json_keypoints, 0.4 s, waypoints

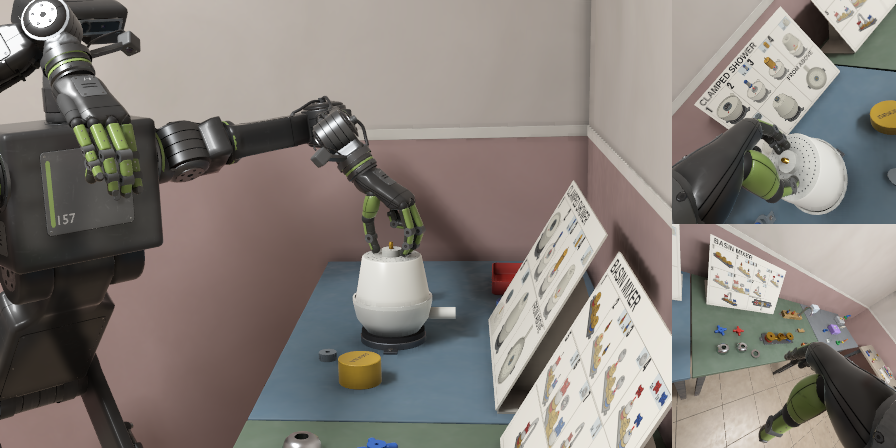R 520 -158 375, 0 0 -100, 100 0 0, 96, tips 15 -12 123, 21 106 124, 4 106 125, -13 107 122, -28 104 102. L 433 399 170, 0 1 -100, -90 -43 0, 40, tips 15 -19 124, 24 -75 125, 6 -75 125, -10 -40 66, -21 -39 59. Base. Camera 1690 -722 586, -76 61 -22, 63 78 -4
{"right": {"points": [520.0, -157.9, 495.1, 461.7, -158.1, 375.2, 577.7, -158.0, 375.0], "thumb": [15.0, -12.0, 123.1], "index": [21.1, 105.6, 124.2], "middle": [4.0, 106.3, 125.3], "ring": [-12.5, 106.7, 121.6], "little": [-28.1, 104.4, 102.2]}, "left": {"points": [433.6, 397.8, 289.7, 406.2, 385.5, 169.6, 460.7, 411.7, 169.7], "thumb": [15.1, -19.2, 124.1], "index": [23.8, -74.6, 125.4], "middle": [6.0, -74.8, 125.5], "ring": [-9.8, -40.4, 66.2], "little": [-21.4, -39.4, 59.5]}, "base": [0.0, 0.0, 0.000]}

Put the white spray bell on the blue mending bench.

{"right": {"points": [520.1, -157.9, 495.0, 461.9, -157.9, 375.1, 577.9, -157.9, 374.9]}, "left": {"points": [433.7, 398.0, 289.5, 412.5, 388.6, 169.5, 454.2, 408.7, 169.5], "thumb": [15.2, -25.8, 124.1], "index": [23.8, -67.2, 125.4], "middle": [6.0, -67.1, 125.4], "ring": [-9.9, -40.4, 66.3], "little": [-20.9, -39.5, 58.6]}, "base": [0.0, -0.1, 0.000]}
